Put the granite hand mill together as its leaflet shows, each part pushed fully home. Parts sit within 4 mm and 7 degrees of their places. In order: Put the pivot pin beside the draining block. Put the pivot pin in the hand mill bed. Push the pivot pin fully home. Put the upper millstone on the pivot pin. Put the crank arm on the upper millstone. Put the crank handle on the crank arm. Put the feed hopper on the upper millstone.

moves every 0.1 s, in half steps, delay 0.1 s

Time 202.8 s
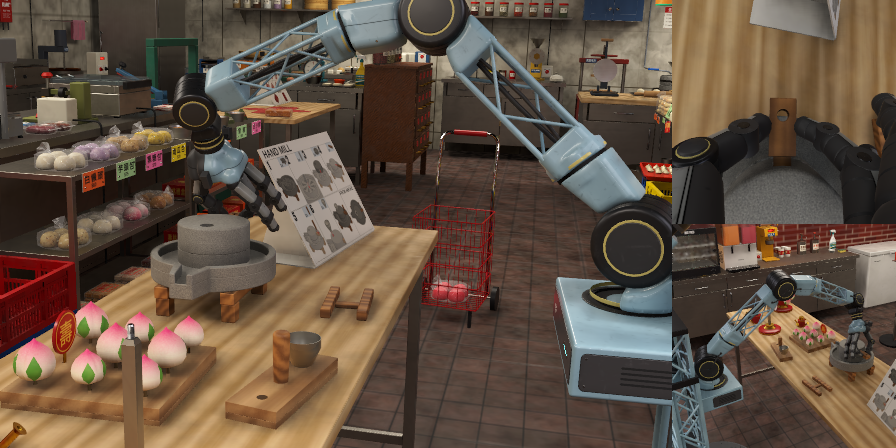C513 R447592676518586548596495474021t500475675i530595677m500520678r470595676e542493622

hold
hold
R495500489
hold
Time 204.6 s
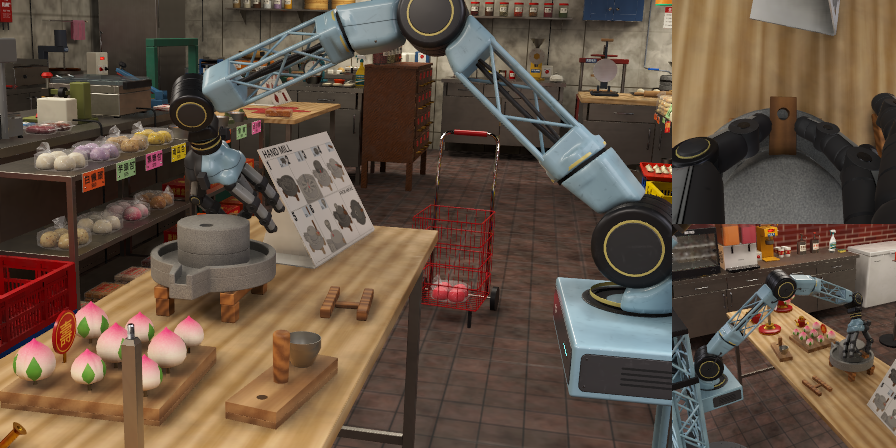C513 R446592674518586548596494474021t500476675i530595677m500520678r470595676e541494622

R494498507
R497498508
hold
R502500504
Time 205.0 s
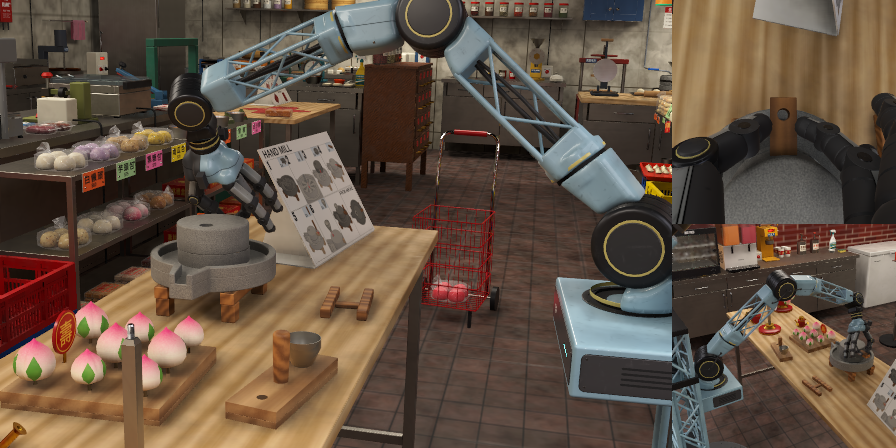C513 R445592674518586548597494475021t500476675i530595677m500520678r470595676e541494622

R503500501
hold
R503498501
R500498500
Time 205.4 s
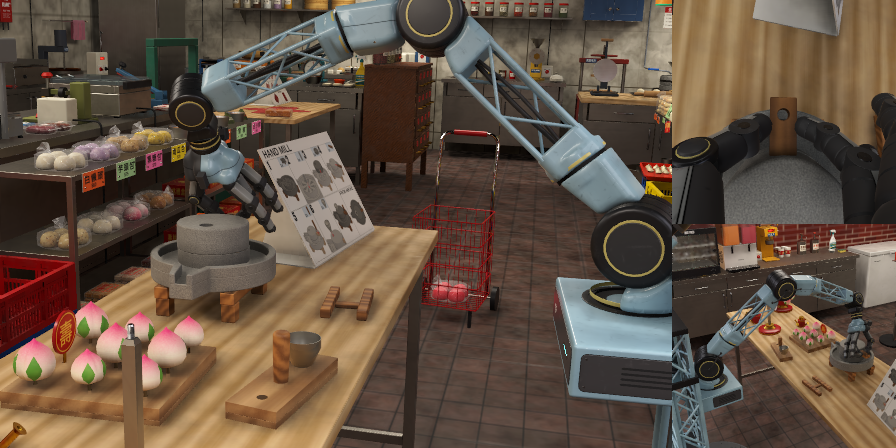C513 R446592674518586548597494475021t500476675i530595677m500520678r470595676e541494622

R499498498
Rt500518493m500471486
R499500498t500506498m500489496
Rt500499500m500499500
Rm500501500
Rt500499500
hold
Rt500497500m500502500
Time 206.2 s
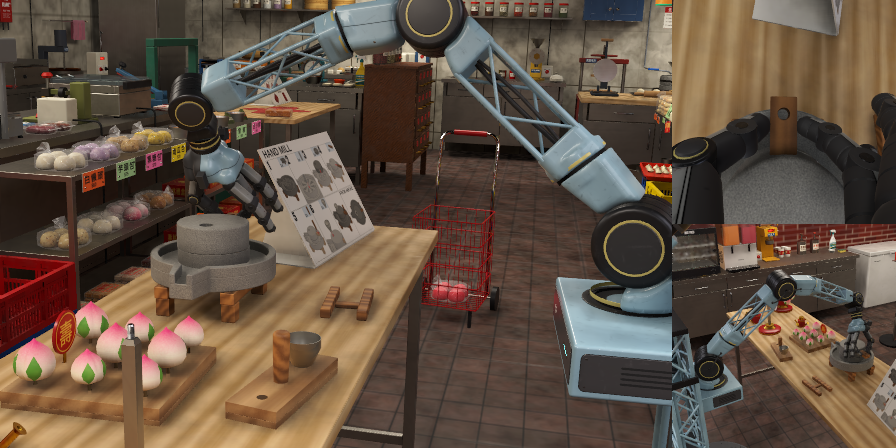C513 R445592674518586548596494474026t500474675i530595677m500523678r470595676e541494622

Rt500493500i500510495m500507499r500510495
Rt500493500i500517491m500508499r500517491
R500500500t500496500i500521487m500505500r500517490
R500498500i500518487r500516489
R500484500t500499500i500512491m500502500r500514489
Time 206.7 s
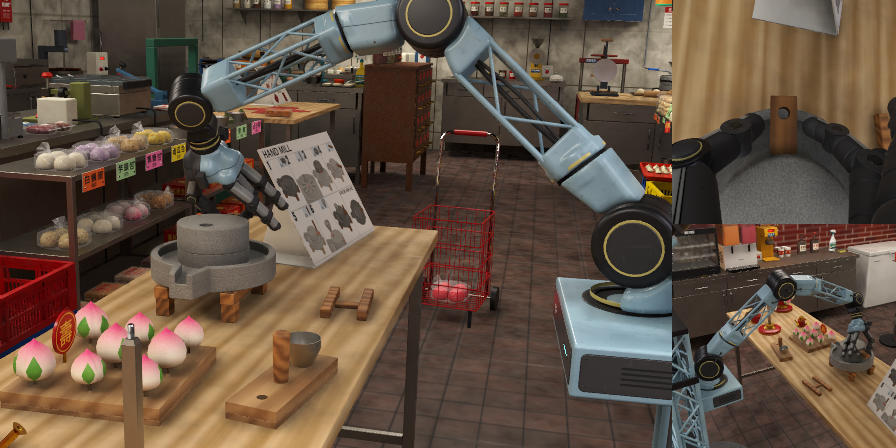C513 R445592674518586548596494474039t500467675i530613666m500530678r470611667e541494622

R499466498i500508493m500501500r500511492
R502448490500506500500i500504496
R505442481500516500500i500502498r500503498
R510450461498532501500i500503497
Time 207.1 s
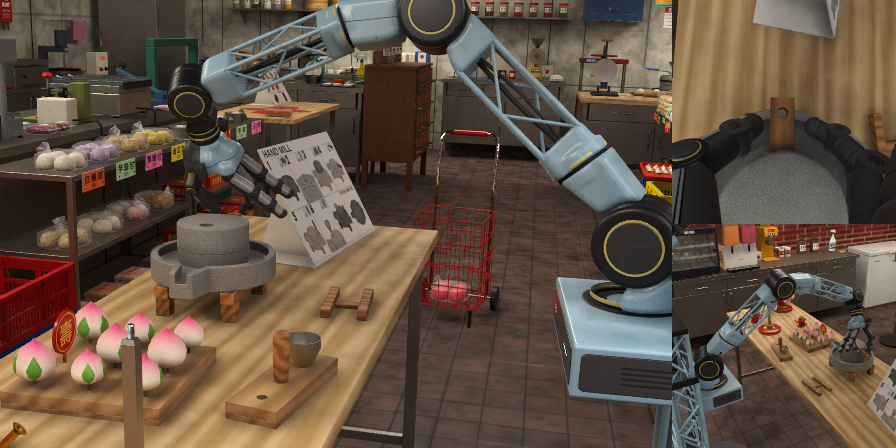C513 R446585673519586547596495472041t500467676i530620661m500531678r470624657e542492620

R513462443498546501500i500503497
R516476430498556501500i500505496
R517484428498560501500i500505496
R519492427498560501500
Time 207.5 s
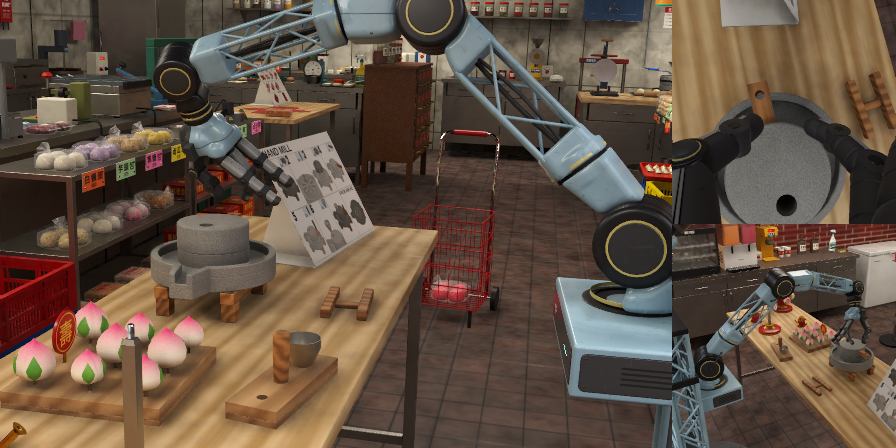C513 R449578661531587538582495443041t500467676i530621661m500531678r470624658e539494616

R519496427498560501500
R519500427496562502500r500501499
R520500429497562503500
R522502428499560503500
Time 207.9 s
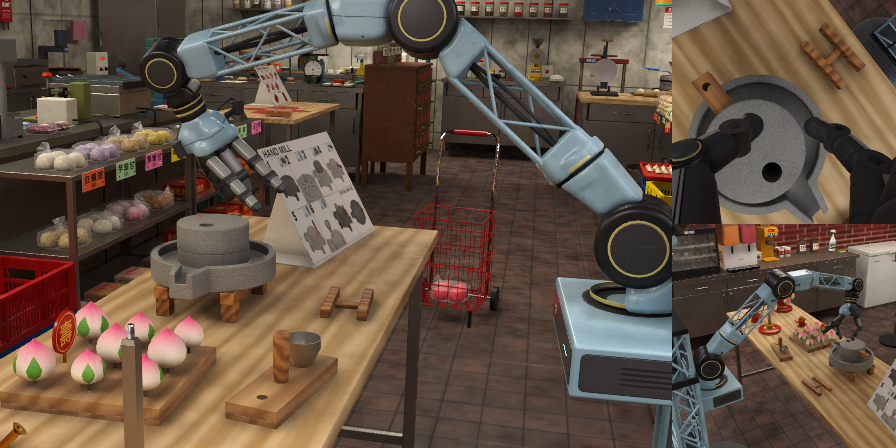C513 R453577646542588520551495414041t500467676i530624657m500531678r470624658e536495614

R523502425498560501500
R521504426497560503500r500502498
R521508431497562503500
R524508427499562503500
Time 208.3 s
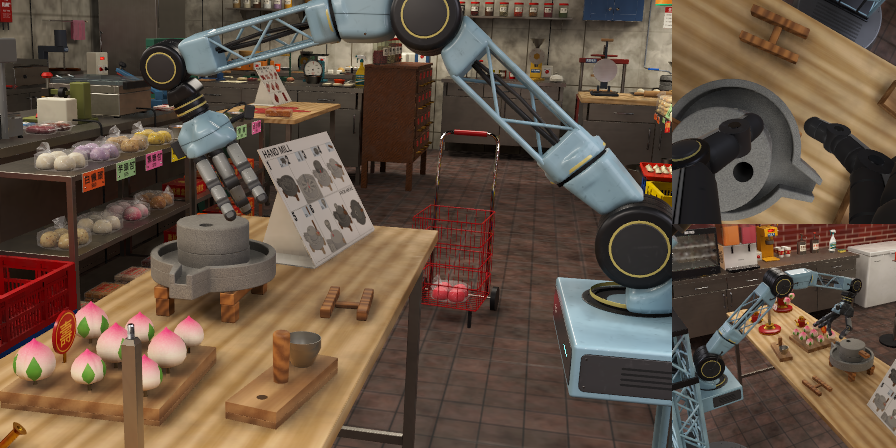C513 R457577632545589504517496401041t500467676i530624657m500531678r470623658e538493612

R523508427499560503500
R524508427499560503500
R524508427500560504500
R524510427502560504500
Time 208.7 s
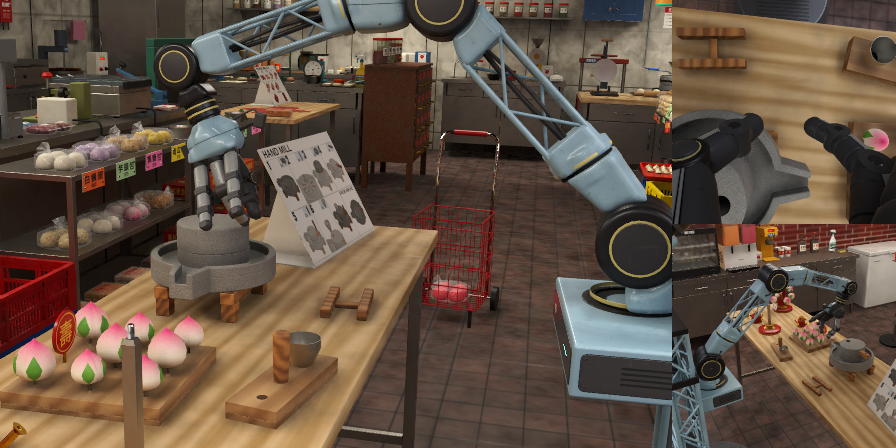C513 R462579615540590483469496405041t500467676i530624657m500531678r470623659e546485608

R525510425502560504500
R525510426502560504500
R524512427502560504500
R524512427502560504500
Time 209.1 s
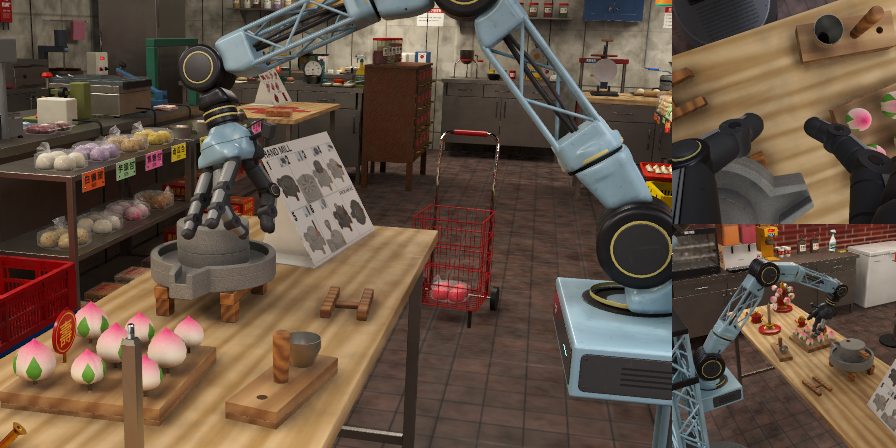C513 R466581600527592471433496426041t500467676i530624657m500531678r470623659e556476603

R525512425502560504500
R525510426502560504500
R525512425501560502500
R525514424503560501500
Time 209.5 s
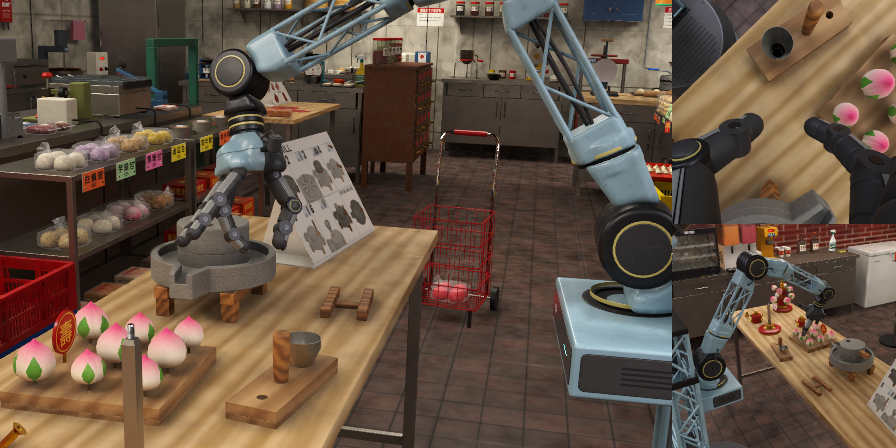C513 R470584586514592464411496456041t500467676i530624657m500531678r470623659e565470598

R525514424503558501500
R525512424504558500500
R523514425504560500500
R525516425504560500500
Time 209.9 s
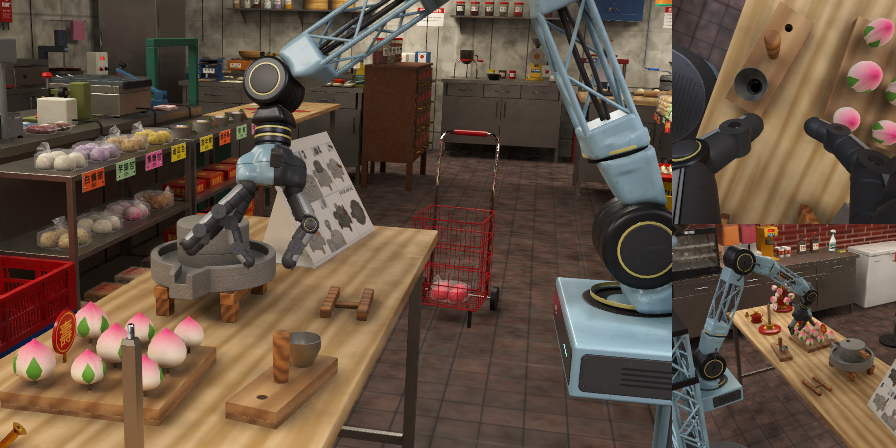C513 R475587569496593464400496502041t500467676i530624657m500531678r470623659e579463588

R525516424503558501500
R523516425503556501500
R522516428504556498500
R518516436504548498500
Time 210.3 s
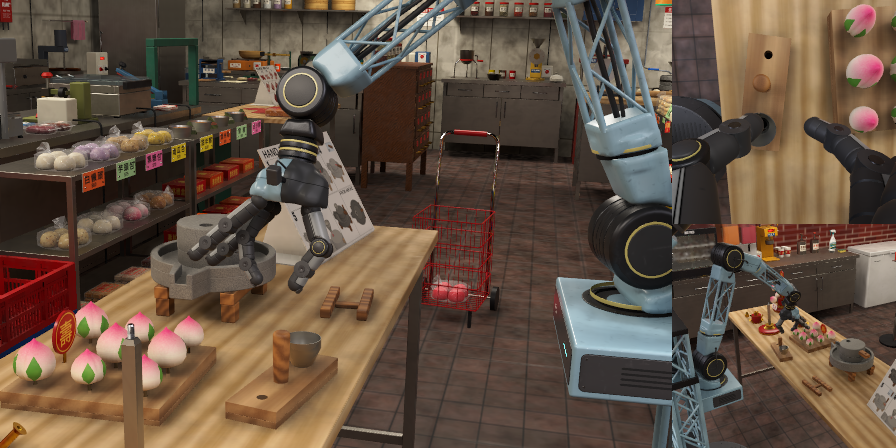C513 R480590554482594470409496542041t500467676i530624657m500531678r470623659e588459582

R515514448502540499500
R511512465502528499500
R508508477500518500500
R503506488500508500500
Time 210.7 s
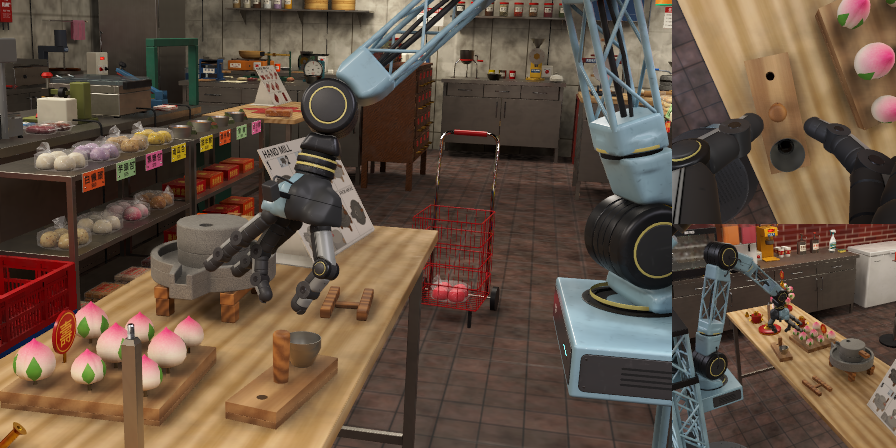C513 R482593544476594477423496564041t500467676i530624657m500531678r470623659e590459578

hold
hold
hold
R498514501
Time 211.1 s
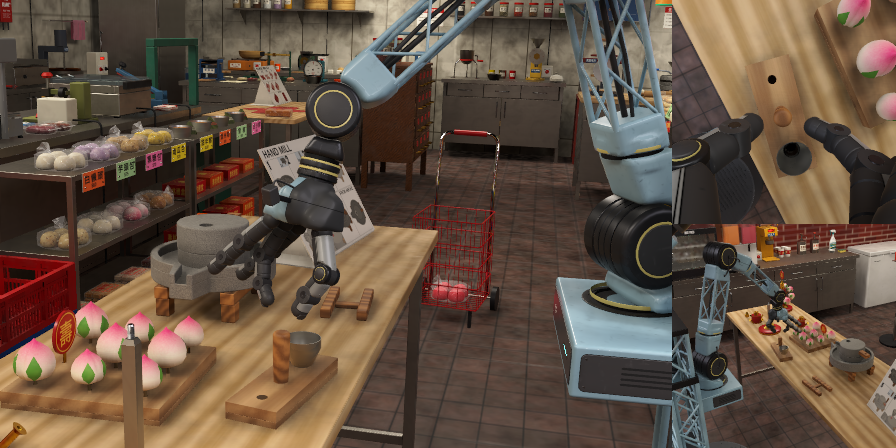C513 R483594543476594477424496565041t500467676i530624657m500531678r470623659e590459577

R496530502
R496546502
R498552501
R500550500
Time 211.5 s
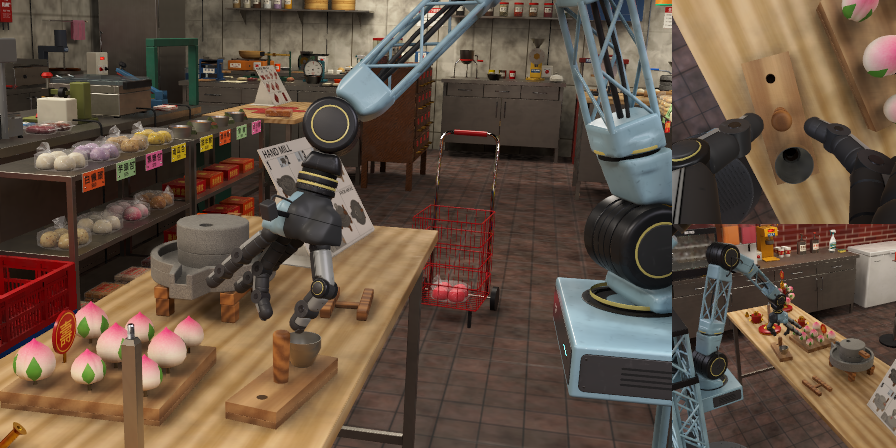C513 R482602543476594477424496565041t500467676i530624657m500531678r470623659e585461577

R500544500
R502534499
R502526499
hold
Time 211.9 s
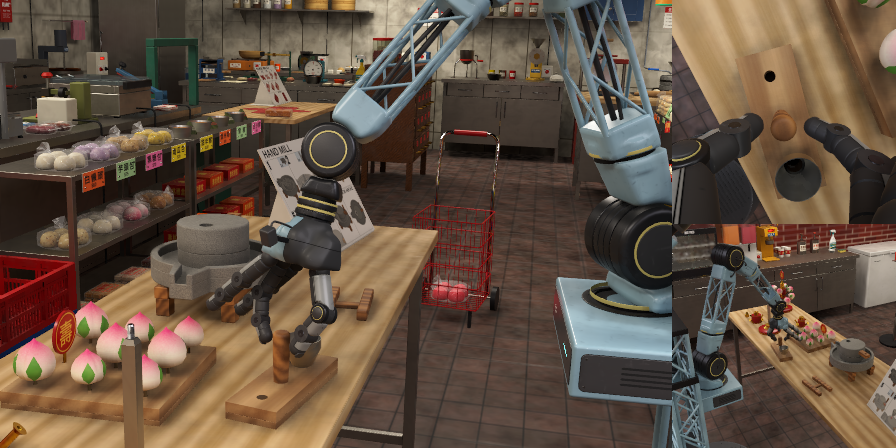C513 R482609543476594477424496565041t500467676i530624657m500531678r470623659e579463576

R498504501
hold
R500500500
R501498502500502500500t500501500m500499500r500502498
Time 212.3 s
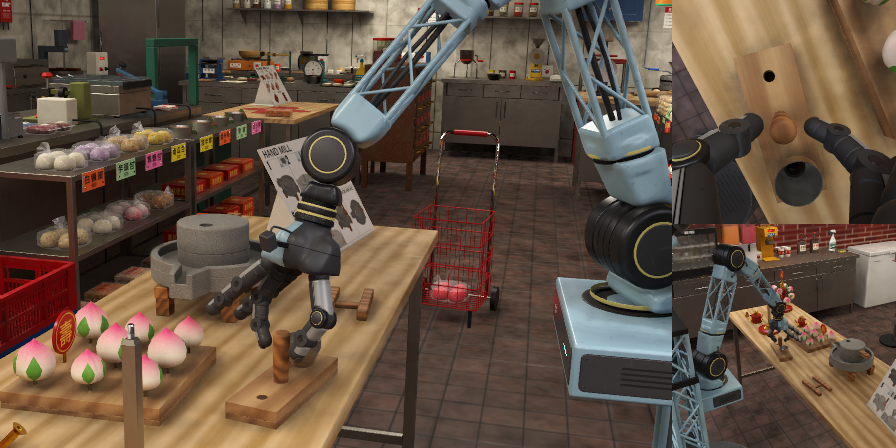C513 R482610543476594478424496565041t500467676i530624657m500531678r470623659e579463576

Rt500504500m500495500
R500500500t500508500m500492500
Rt500511500m500489500
Rt500511500m500489500
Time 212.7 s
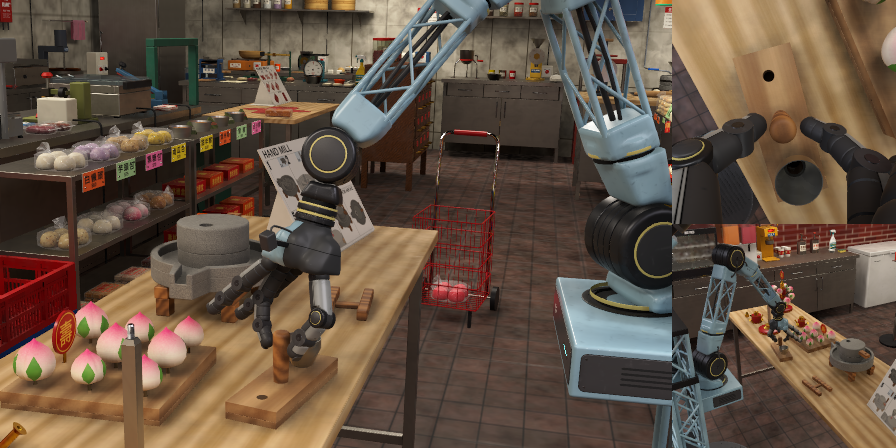C513 R482610543476594478425496566027t500473676i530624657m500524678r470622659e579463576

Rt500511500m500489500
Rt500501499m500496498r500502498
Rt500505497i500496503m500488494r500499501
Rt500510495i500493506m500480491r500495504
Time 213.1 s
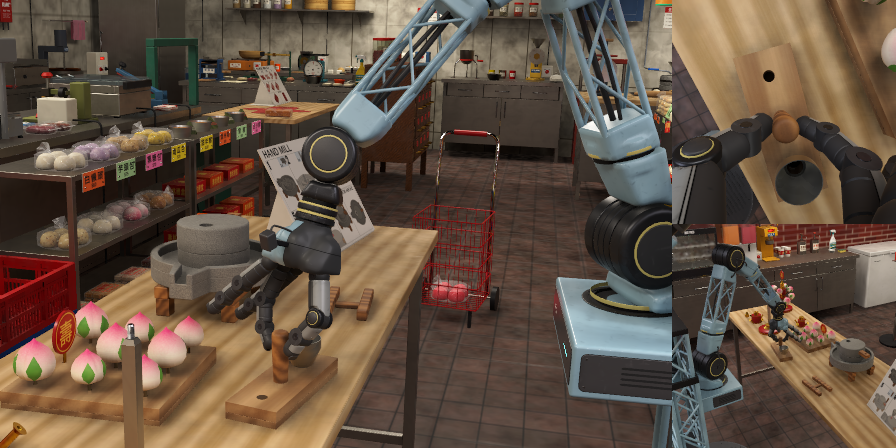C513 R482610543476594478425496566021t500476676i530623658m500520678r470621660e579463576

Rt500512495i500493506r500492506
Rt500513495i500492506m500481492r500492506
Ri500492506r500492506
Ri500492506r500492505
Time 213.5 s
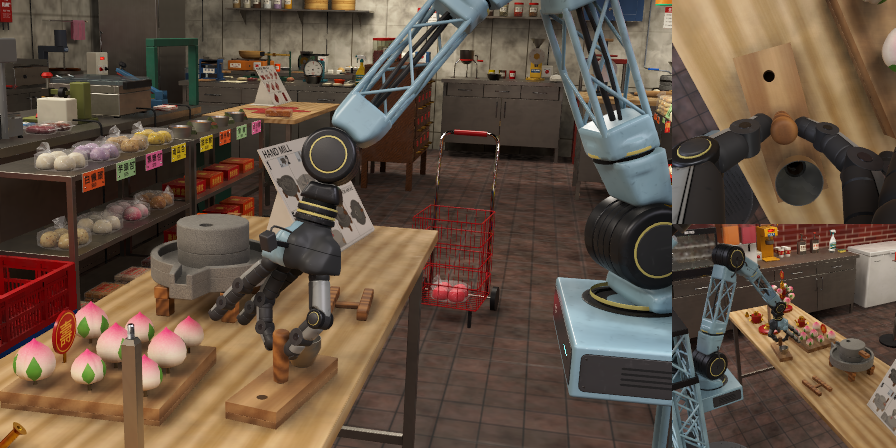C513 R482610543476594478425496566019t500477675i530614666m500519677r470612667e579463576

R500496500i500492505r500493504
R500484500i500492505m500481493r500495503
R501468502r500494503
R500450506i500494503r500494503
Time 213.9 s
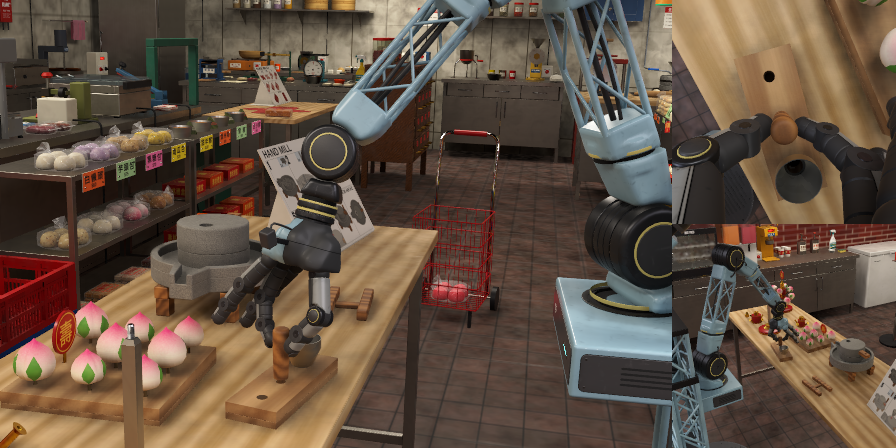C513 R482607543476594478425496566019t500477675i530605672m500520677r470604672e581462576

R497438514500502500500
R492432538500508500500i500496502r500495502
R487428566500512500500i500496502r500495502
R481430595500516500500
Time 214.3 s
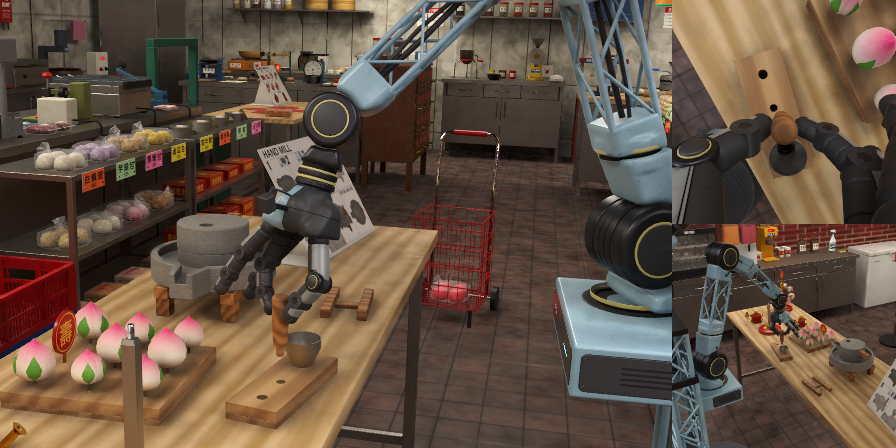C513 R481594551474594479428496569019t500477675i530599674m500520677r470597675e590459579

R477434610502518499500
R475442617502518499500i500497501r500498501
R473448620502520499500
R474454624500520500500
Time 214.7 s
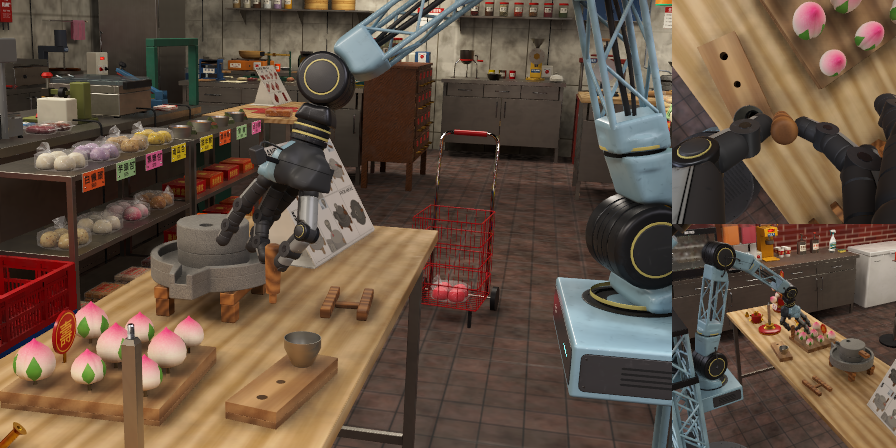C513 R476581574472594483438496578019t500477675i530595676m500520677r470595676e595457583

R474458624500522500500
R474462624500522500500
R472464625502520499500
R473468626502520499500
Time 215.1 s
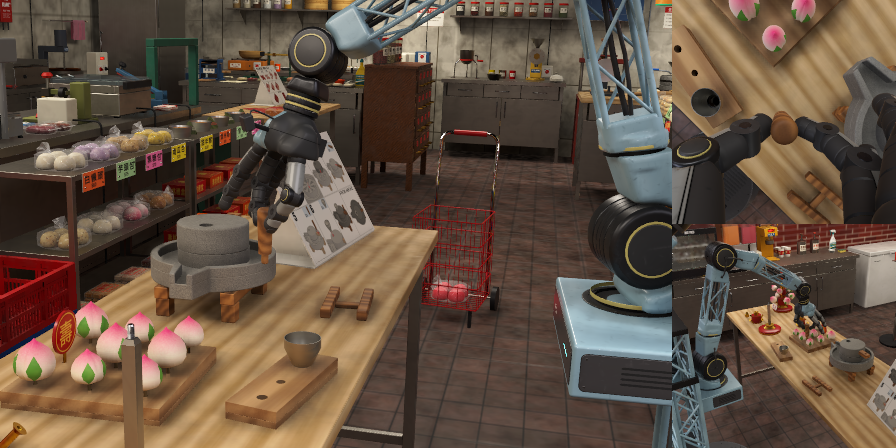C513 R470573599470594487450496586019t500477675i530595676m500520677r470594676e593458587

R473470626502522499500
R473474626500522500500
R471474627500522500500
R472478629502522499500
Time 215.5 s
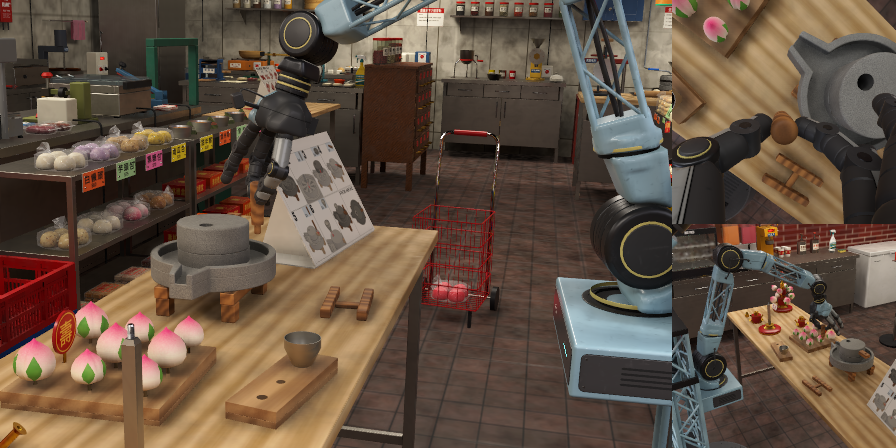C513 R464567626469595491463497593019t500477675i530595676m500520677r470594676e586460592

R472480629503522501500
R472486629503522501500e448522526
R474490628501522502500e443526529
R472498625500520500500
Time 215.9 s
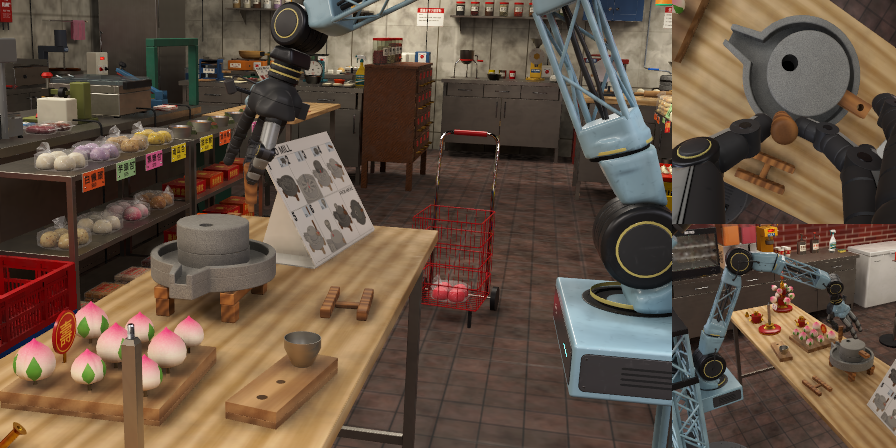C513 R459564652468595496478496597019t500477675i530595676m500520677r470594676e576465598

R474504619500520500500
R478516603503518501500
R483526579503514501500
R491528545
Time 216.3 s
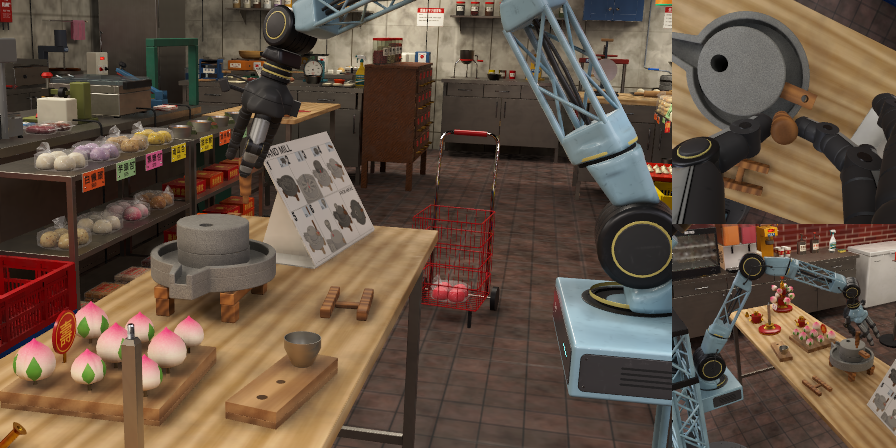C513 R454566672468595500489496599019t500477675i530595676m500520677r470594676e567470604

R495526524501504502500
R499516507
hold
hold
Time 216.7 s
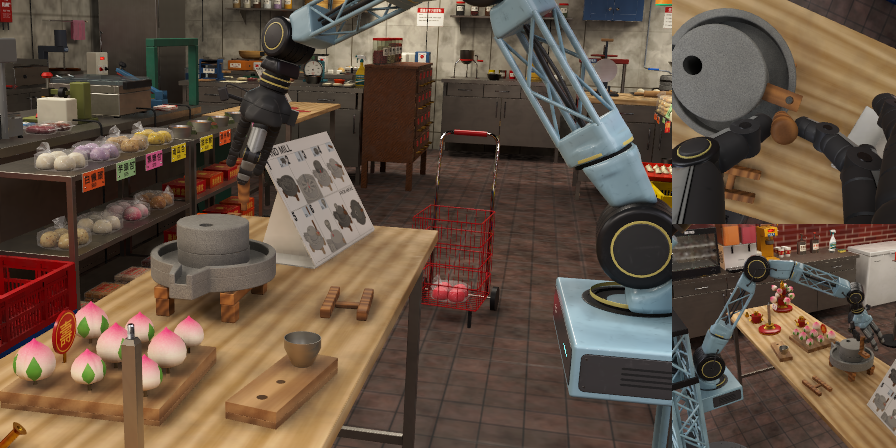C513 R453570677468595501491496600019t500477675i530595676m500520677r470594676e563473607

hold
R486502504
R472506512
R467510514
R472508512
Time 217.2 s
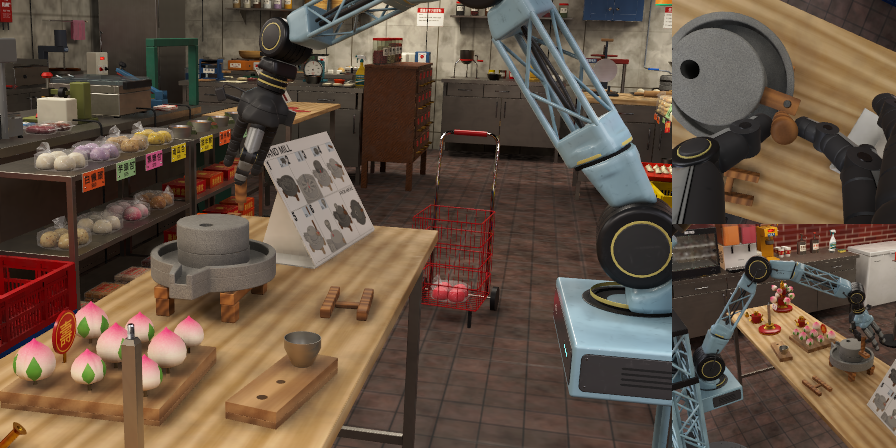C513 R450571678468595501491496600019t500477675i530595676m500520677r470594676e559475609

R485502506
hold
hold
hold
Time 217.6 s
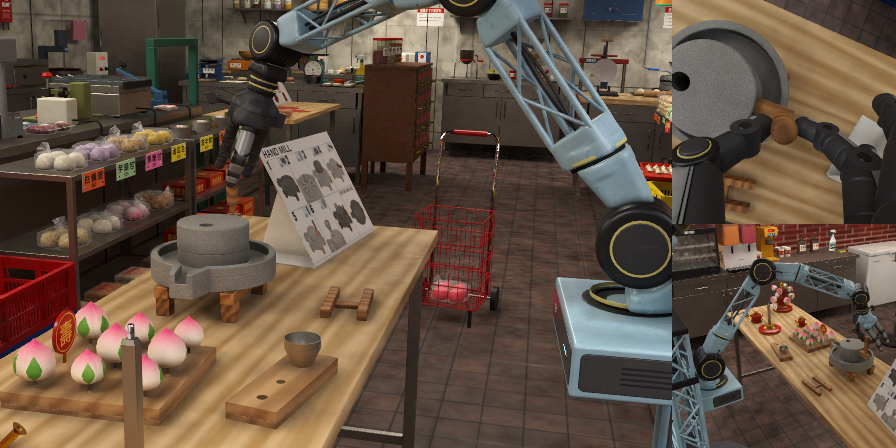C513 R447572679468595501491496600019t500477675i530595676m500520677r470594676e557476609

hold
hold
R500502500
R498506501
R498506501
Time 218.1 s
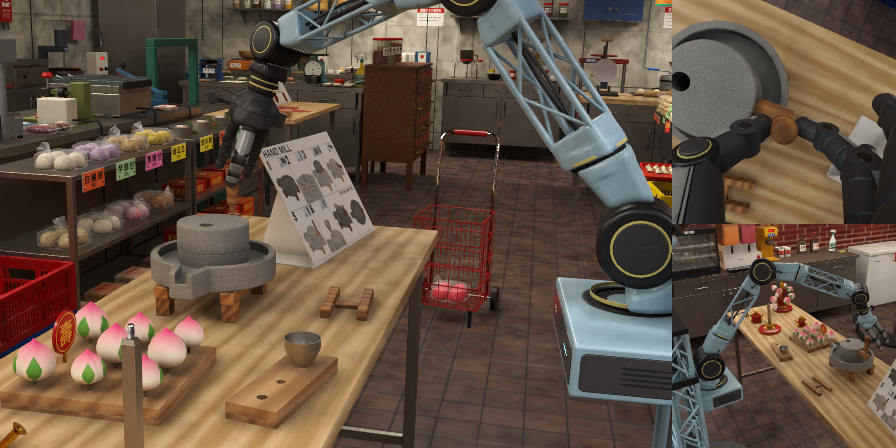C513 R447572679468595501491496600019t500477675i530595676m500520677r470594676e557477609

R500504500
R502504499
R500504500
R500506500
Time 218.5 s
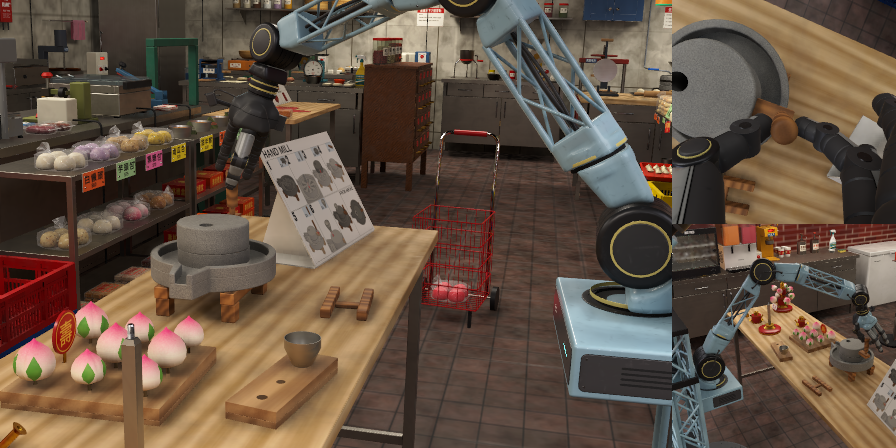C513 R447574679468595501491496600019t500477675i530595676m500520677r470594676e557477610

R500506500
R500508500
R500510500
R500512500
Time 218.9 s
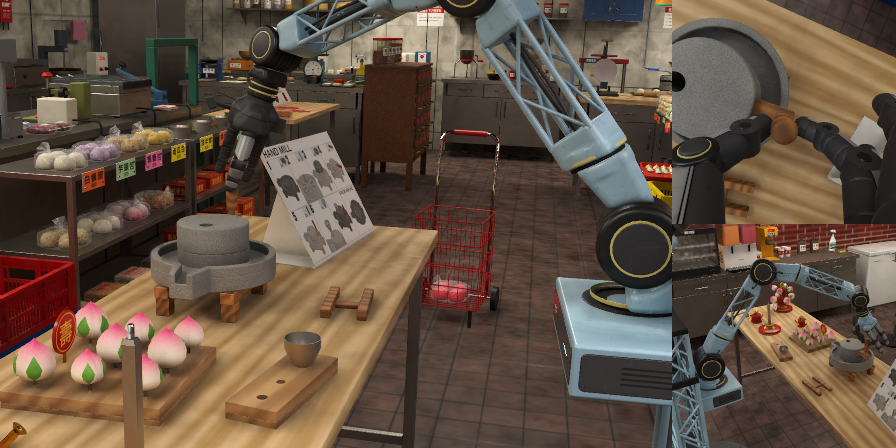C513 R447575679468595501491496600019t500477675i530595676m500520677r470594676e556477610

R500512500
R500512500
R502512499
hold
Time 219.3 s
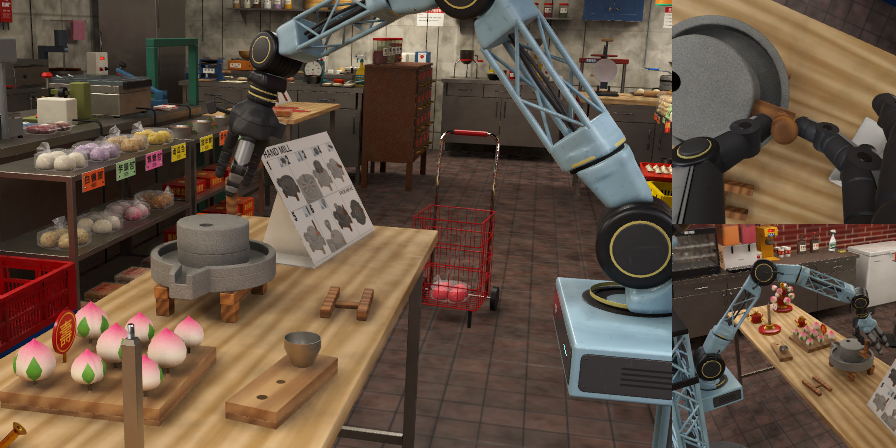C513 R447577679468595501491496600019t500477675i530595676m500520677r470594676e556477610

R500502500
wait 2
Rt500509497m500485495
Rt500503499m500495498
Rt500499500m500501500
hold
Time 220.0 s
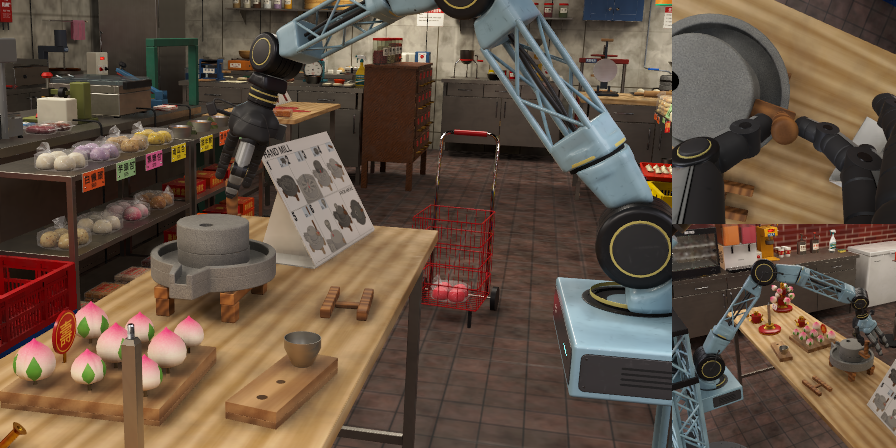C513 R447578679468595501491496600022t500476675i530595676m500522678r470594676e556478610

Rt500499500
Rt500499500m500500499
Rt500497500m500502500
Rt500493500i500510495m500507500r500510495
Rt500493500i500519490m500507500r500519489
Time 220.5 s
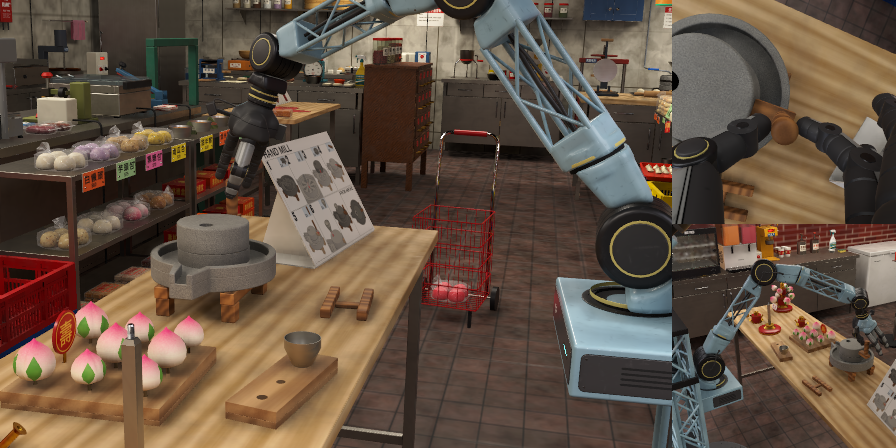C513 R447578679468595501491496600028t500473675i530597675m500524678r470596675e556478610

Rt500496500i500520488m500505500r500520488
R500498500i500514490r500518488
R500484500t500496500i500510492m500504500r500513491
R500468500t500493500i500511490m500507500r500508494
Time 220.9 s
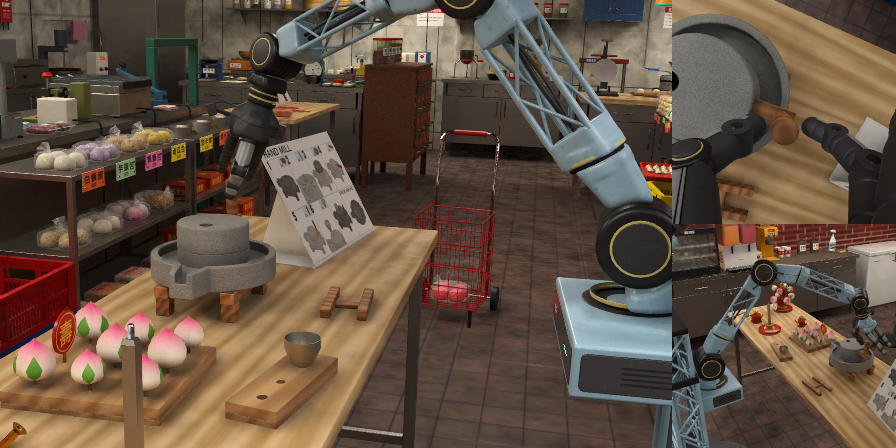C513 R447577679468595501492496600038t500468675i530615665m500530678r470620661e556477610

R502456499t500490500i500510492m500510500r500504496
R501450497t500489500i500505496m500511500
R504442490500498500500t500488500i500504496m500512500r500501498
R511440474500496500500t500490500m500509500r500505496
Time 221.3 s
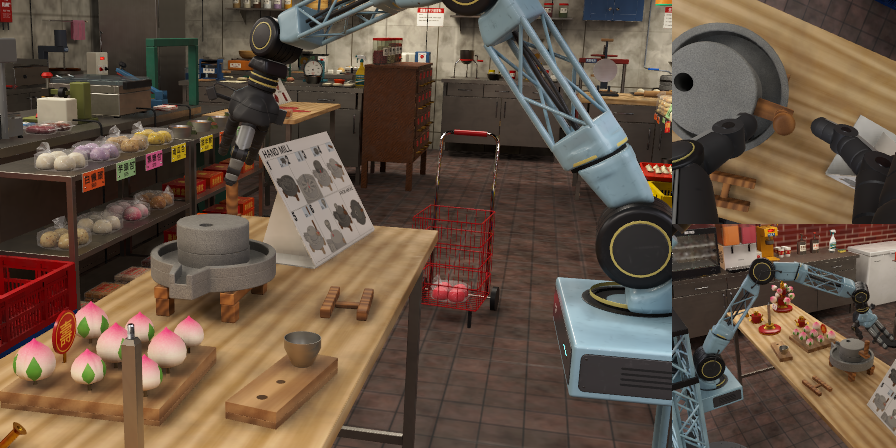C513 R447569679468595501491496600058t500459675i530623658m500540678r470620661e558476609

R524458438501488502500i500502498r500505496
R532480406500482504500i500505496r500505496
R540502383499478503500
R543518380499478503500i500502498
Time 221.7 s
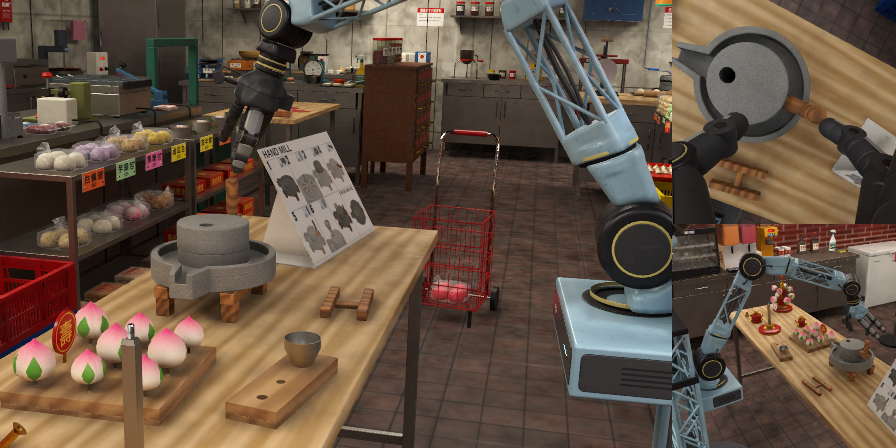C513 R453562662465594498481495598073t500451675i530625657m500547678r470624658e570467602

R545530379497476503500
R545532379497476503500
R543536382496478502500
R541540381496478502500
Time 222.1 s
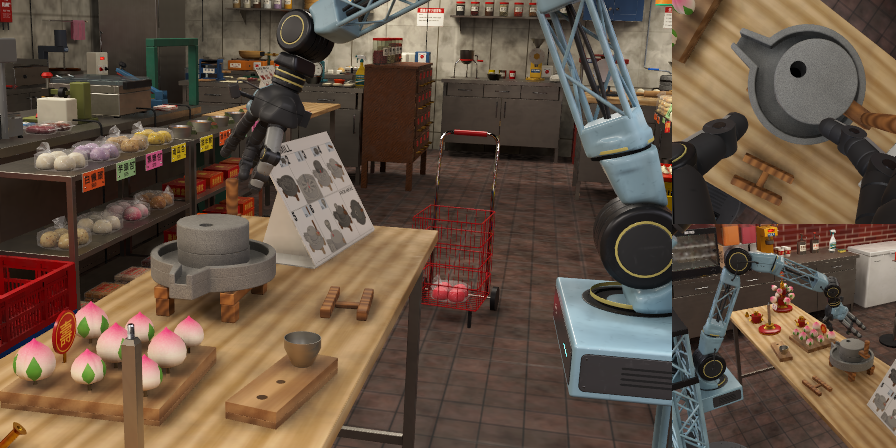C513 R462568637464593491465495594073t500451675i530625657m500547678r470623658e583461595

R542542383496478502500
R542544384497478503500
R542546383497478503500
R542546384496478502500
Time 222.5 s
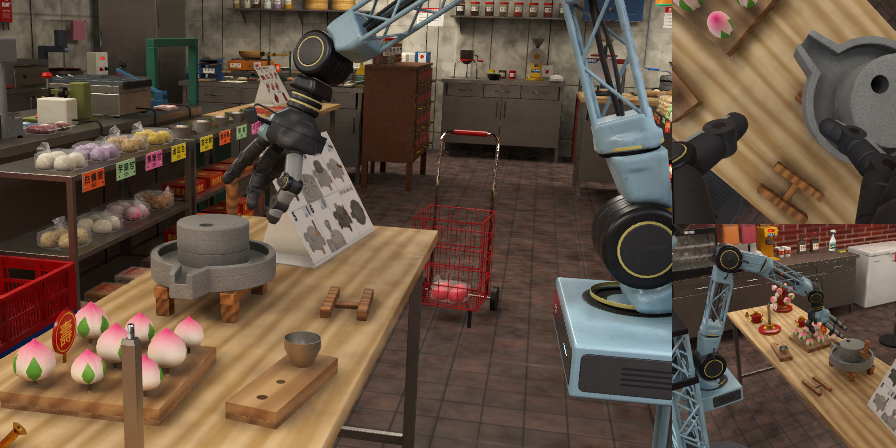C513 R470577613463592484451496587073t500451675i530625657m500547678r470623658e592458591

R541546387496476502500
R541550385494476502500
R541552387494478502500
R539552388496480502500
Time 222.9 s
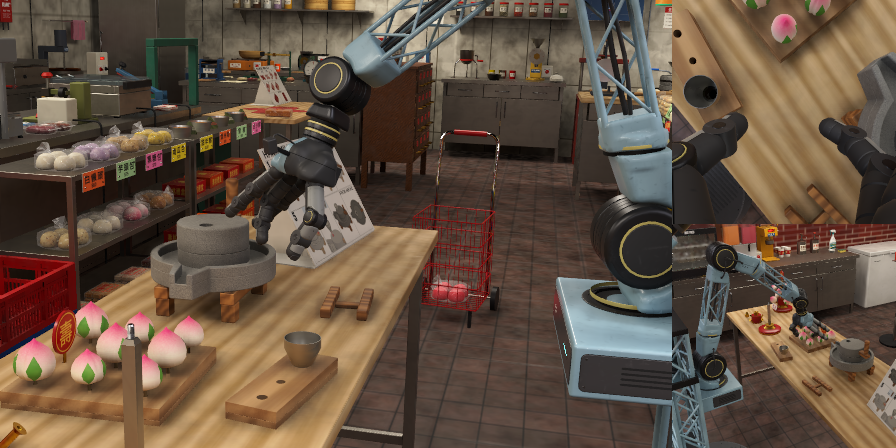C513 R478586592465591477439496579073t500451675i530625657m500547678r470623658e595457589

R538550390496480502500
R537550398496480502500
R533544412496482502500
R525538431496486502500
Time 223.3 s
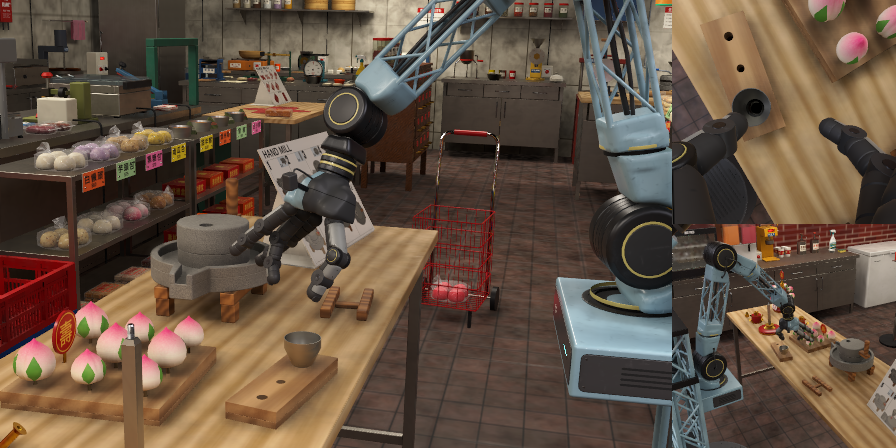C513 R487598568468590470428497569073t500451675i530625657m500547678r470623658e595457586

R517528452496490502500
R512520471
R505510487
hold
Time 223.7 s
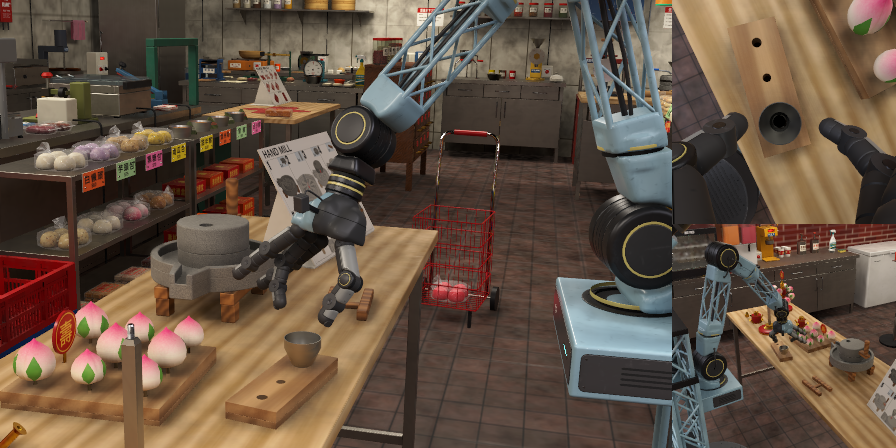C513 R489602561468589468425497566073t500450675i530625657m500547678r470623658e593458585

R500500500500498500500
hold
hold
R499518503497500499500
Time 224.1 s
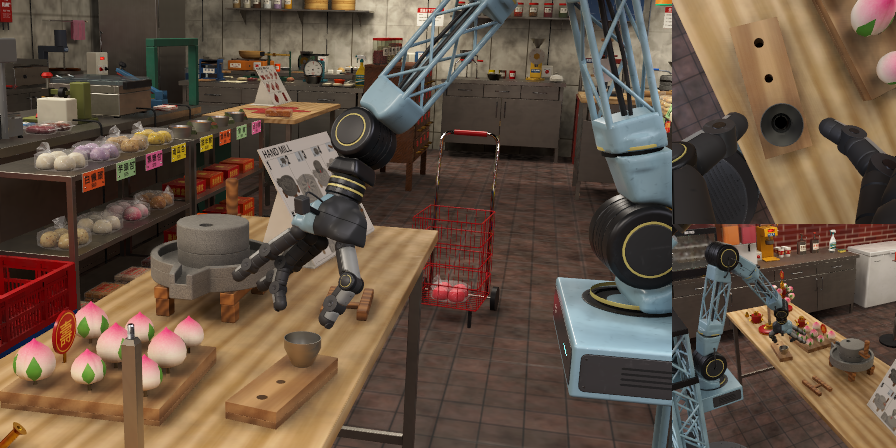C513 R489602561469589468424497565073t500450675i530625657m500547678r470623658e592458585

R500536504
R500552504
R503552501
R502544499
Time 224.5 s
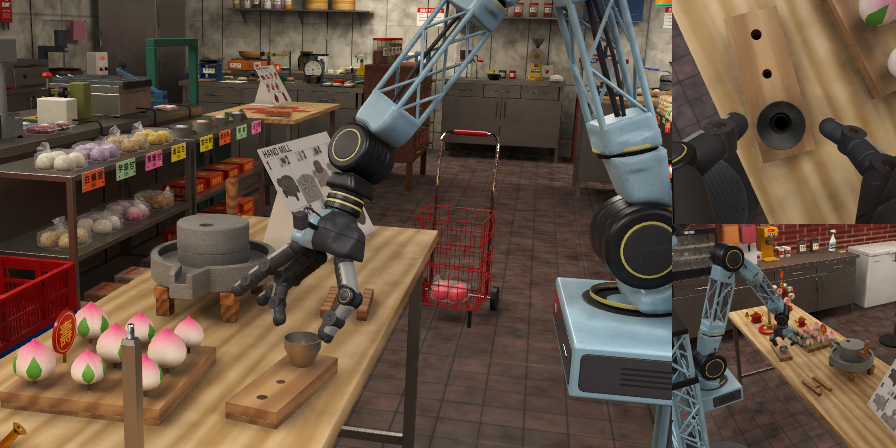C513 R489611561469589467424498565073t500450675i530625657m500547678r470623658e585460587

R500532500
R500514500
hold
R500500500
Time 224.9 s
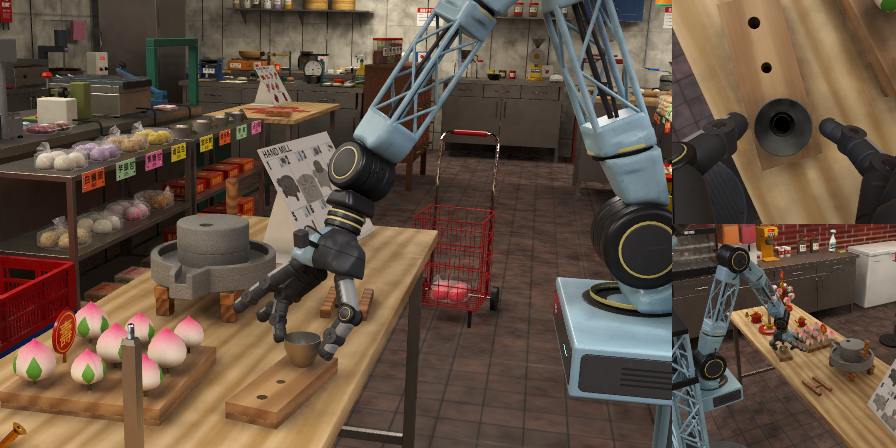C513 R489616561469589467424498565073t500450675i530625657m500547678r470623658e581462588

R500500500
Rt500502500m500498500
Rt500505500m500495500
R500500500t500509500m500491500
Rt500511500m500489500
Rt500512500m500489500
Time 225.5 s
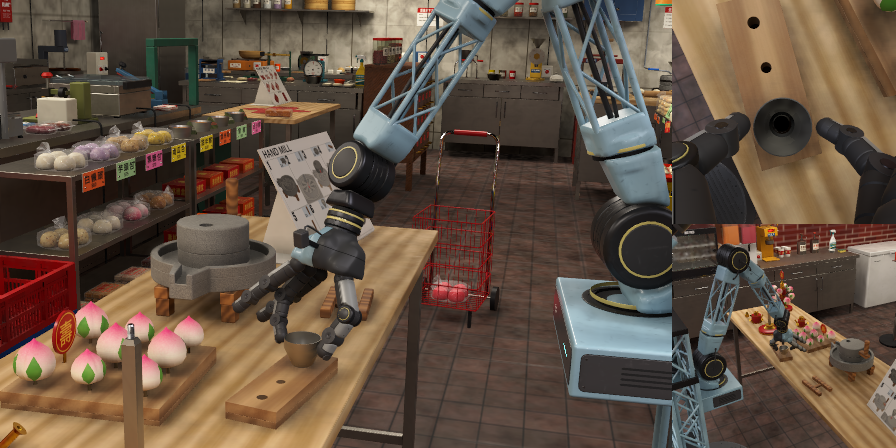C513 R489616561469589467424498565062t500456675i530625657m500541678r470623658e581462588

Rt500511500m500489500
Rt500501500i500499501m500496499r500501499
Rt500503499i500494505m500490497r500498502
Rt500506498i500493506m500485496r500493506
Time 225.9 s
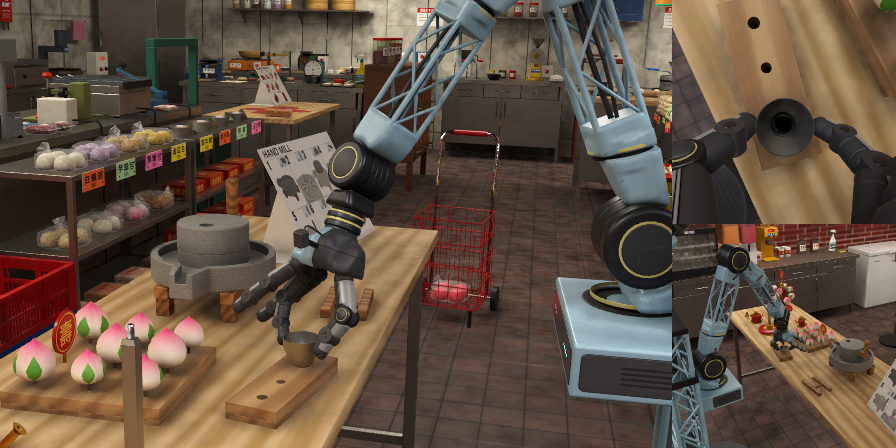C513 R489616561469589467424498565054t500461676i530625657m500538679r470623658e581462588

Ri500492506m500487497r500491507
Rt500510498i500492506m500487497r500490507
Ri500492506r500493505
Ri500492505r500492505
